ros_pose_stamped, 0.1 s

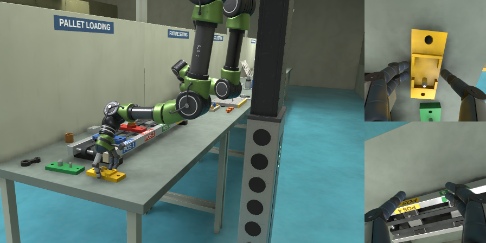R 398 -438 166, 0 0 -100, 21 98 0, 80, tips 0 -49 145, 12 48 147, -12 48 147. L 451 270 22, 0 0 -100, 5 100 0, 63, tips 0 40 145, 12 -40 147, -12 -40 146. Base. Camera -255 1230 525, 36 -90 -24, -92 -38 3
right_pose: {position: {x: 0.3985, y: -0.4383, z: 0.1658}, orientation: {x: 0.106, y: 0.994, z: 0.000, w: 0.002}}
right_gripper: {position: 0.0797}
right_thumb: {thumb_x: 0.0000, thumb_y: -0.0488, thumb_z: 0.1452}
right_index: {index_x: 0.0115, index_y: 0.0480, index_z: 0.1467}
right_middle: {middle_x: -0.0115, middle_y: 0.0480, middle_z: 0.1467}
left_pose: {position: {x: 0.4510, y: 0.2702, z: 0.0223}, orientation: {x: 0.028, y: 1.000, z: 0.001, w: 0.000}}
left_gripper: {position: 0.0628}
left_thumb: {thumb_x: 0.0000, thumb_y: 0.0397, thumb_z: 0.1449}
left_index: {index_x: 0.0115, index_y: -0.0405, index_z: 0.1465}
left_middle: {middle_x: -0.0115, middle_y: -0.0398, middle_z: 0.1463}
base: {forward: 0.0000, left: 0.0000, turn_left: 0.000}

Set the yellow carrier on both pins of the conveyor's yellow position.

right_pose: {position: {x: 0.3981, y: -0.4381, z: 0.1660}, orientation: {x: 0.106, y: 0.994, z: 0.001, w: 0.002}}
right_gripper: {position: 0.0802}
right_thumb: {thumb_x: 0.0000, thumb_y: -0.0496, thumb_z: 0.1452}
right_index: {index_x: 0.0115, index_y: 0.0483, index_z: 0.1467}
right_middle: {middle_x: -0.0115, middle_y: 0.0483, middle_z: 0.1467}
left_pose: {position: {x: 0.4513, y: 0.2704, z: 0.0174}, orientation: {x: 0.028, y: 1.000, z: 0.001, w: 0.001}}
left_gripper: {position: 0.0541}
left_thumb: {thumb_x: 0.0000, thumb_y: 0.0347, thumb_z: 0.1449}
left_index: {index_x: 0.0115, index_y: -0.0355, index_z: 0.1465}
left_middle: {middle_x: -0.0115, middle_y: -0.0348, middle_z: 0.1463}
base: {forward: 0.0000, left: 0.0002, turn_left: 0.000}
